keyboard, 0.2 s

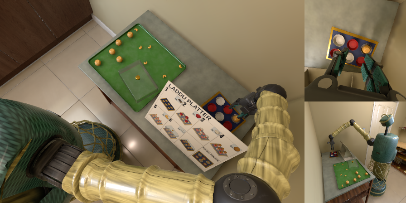R 462 797 198, 1 100 2, 62 1 -79, 48. Base. Camera 930, 4 96 28, 100 -4 0

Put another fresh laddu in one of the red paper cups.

> a43 r14 w22 q3
